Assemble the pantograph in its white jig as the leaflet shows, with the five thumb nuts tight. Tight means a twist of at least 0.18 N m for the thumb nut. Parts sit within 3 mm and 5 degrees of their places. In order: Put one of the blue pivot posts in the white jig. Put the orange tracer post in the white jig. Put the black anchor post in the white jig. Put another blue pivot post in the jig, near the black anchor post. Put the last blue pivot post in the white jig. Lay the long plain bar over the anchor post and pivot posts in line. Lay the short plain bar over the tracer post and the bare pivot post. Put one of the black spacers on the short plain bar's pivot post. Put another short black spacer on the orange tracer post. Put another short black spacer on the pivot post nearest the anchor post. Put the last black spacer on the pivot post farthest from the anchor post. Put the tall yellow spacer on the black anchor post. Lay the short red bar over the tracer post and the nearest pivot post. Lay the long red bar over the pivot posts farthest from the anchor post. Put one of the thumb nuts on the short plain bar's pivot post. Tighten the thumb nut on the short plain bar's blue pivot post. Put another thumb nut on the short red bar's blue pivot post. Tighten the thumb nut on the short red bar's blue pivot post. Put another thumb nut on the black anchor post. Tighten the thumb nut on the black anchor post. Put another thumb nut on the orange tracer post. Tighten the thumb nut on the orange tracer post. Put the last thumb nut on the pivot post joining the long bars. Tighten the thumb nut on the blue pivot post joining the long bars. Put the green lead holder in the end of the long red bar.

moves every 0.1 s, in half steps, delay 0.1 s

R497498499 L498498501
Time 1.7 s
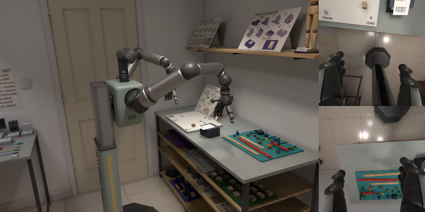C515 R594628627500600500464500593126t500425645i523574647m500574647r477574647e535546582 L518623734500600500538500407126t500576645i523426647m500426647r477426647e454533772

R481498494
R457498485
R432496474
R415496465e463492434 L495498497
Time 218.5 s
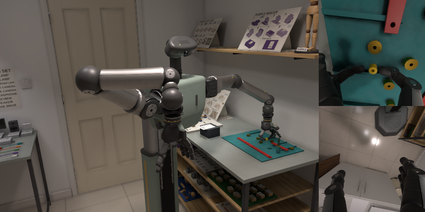C515 R506611462499600500576501566126t500425645i523574647m500574647r477574647e434534475 L686696687503600502407504462030t500524629i523397629m500477630r477399631e622582682

Lt500493500m500507500
Lt500490500m500510500
Lt500495500m500505500
Lt500498498i500502502m500504498r500499499
Lt500495496i500505504m500510494r500501501
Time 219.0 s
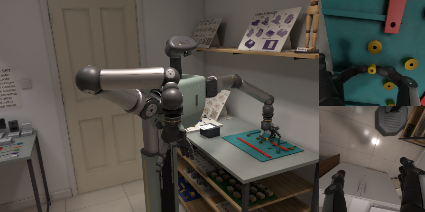C515 R506611462499600500576501566126t500425645i523574647m500574647r477574647e434534475 L686696687503600502407504462015t500517629i523397629m500484630r477400632e622582682

Li500506505r500505504
Lt500497498i500506505m500506497r500507505
Lt500496498i500506505m500506498r500507505
Lt500496499i500506505r500507505
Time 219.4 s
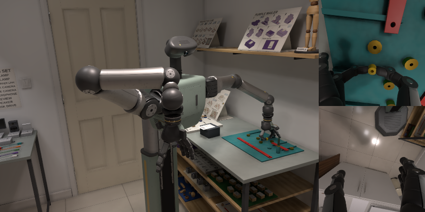C515 R506611462499600500576501566126t500425645i523574647m500574647r477574647e434534475 L686696687503600502407504462013t500517628i523403634m500487629r477406636e622582682

L498492501t500495498i500507505m500507497r500507504
L498484501t500494498i500507504m500510496r500507504
L498468501t500492496i500507504m500512494r500506504
L497448499i500507504r500507504
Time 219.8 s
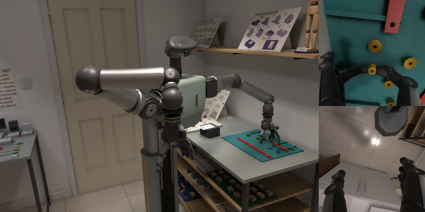C515 R506611462499600500576501566126t500425645i523574647m500574647r477574647e434534475 L686693687503600503407504462012t500516628i523412640m500487629r477413641e620581683

L495430497t500492496i500507504m500513494
L491418497t500491496i500507504m500514493r500503501
L475424494t500490495m500515492r500502501
L455448485t500489494m500517490r500502501e457478529
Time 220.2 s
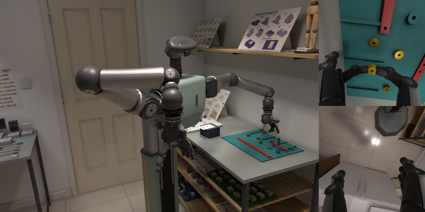C515 R506611462499600500576501566126t500425645i523574647m500574647r477574647e434534475 L686681686503600502407504462012t500516628i523418643m500487630r477419644e616579687

L448472482t500488494m500518489r500503501e460470526
L450488483e466476520
L465496489e478488511
L484498495e491492505
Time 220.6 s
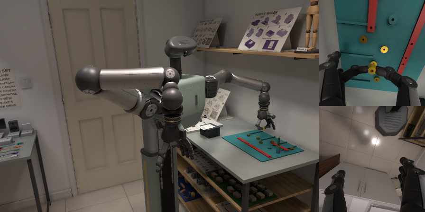C515 R506611462499600500576501566126t500425645i523574647m500574647r477574647e434534475 L675673683503600503407504462011t500515628i523421645m500487630r477422645e606574693

Le500498500
hold
hold
B498501502
